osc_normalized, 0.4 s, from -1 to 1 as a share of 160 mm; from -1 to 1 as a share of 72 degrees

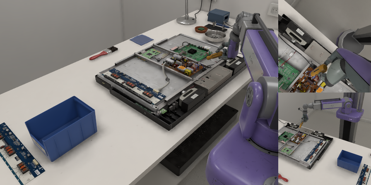R 477 -466 981, 81 0 -59, -59 0 -81, 3, tips 15 29 121, 16 61 122, 7 33 70, -8 29 64, -18 31 57. Camera -45 626 1596, 57 -56 -59, -71 -70 -2

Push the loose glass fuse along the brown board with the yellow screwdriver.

[0.009, 0.005, -0.020, 0.000, 0.000, 0.000, 1.00, 0.000, 0.000, 0.000, 0.000, 0.000, 0.000, 0.000, 0.000, 0.000, 0.000, 0.000, 0.000, 0.000, 0.000, 0.000]
